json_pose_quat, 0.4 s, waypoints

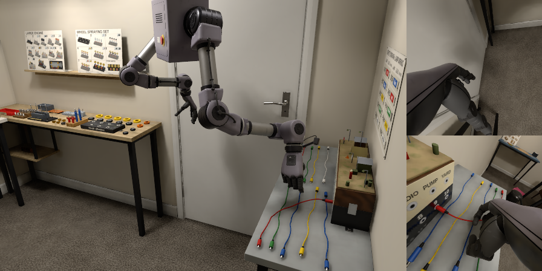R 293 -528 61, 28 -1 -96, -69 -69 -19, 10, tips 16 28 108, 22 64 110, 5 43 74, -11 40 66, -27 37 60. L 90 281 137, -49 3 -87, -87 2 49, 96, tips 15 12 123, 26 -105 124, 5 -106 125, -16 -106 122, -40 -102 103. Base. Camera -380 -1298 646, 32 88 -35, 93 -35 -3
{"right": {"position": [0.293, -0.528, 0.061], "rotation": [0.050, -0.911, 0.388, -0.132], "gripper": 0.010, "thumb": [0.016, 0.028, 0.108], "index": [0.022, 0.064, 0.110], "middle": [0.005, 0.043, 0.074], "ring": [-0.011, 0.040, 0.066], "little": [-0.027, 0.037, 0.060]}, "left": {"position": [0.090, 0.281, 0.137], "rotation": [0.169, 0.676, -0.693, -0.188], "gripper": 0.096, "thumb": [0.015, 0.012, 0.123], "index": [0.026, -0.105, 0.124], "middle": [0.005, -0.106, 0.125], "ring": [-0.016, -0.106, 0.122], "little": [-0.040, -0.102, 0.103]}, "base": [0.000, 0.000, 0.000]}

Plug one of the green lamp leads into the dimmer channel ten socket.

{"right": {"position": [0.293, -0.498, 0.052], "rotation": [0.069, -0.971, 0.162, -0.160], "thumb": [0.015, 0.028, 0.108], "ring": [-0.012, 0.040, 0.065]}, "left": {"position": [0.090, 0.280, 0.137]}}
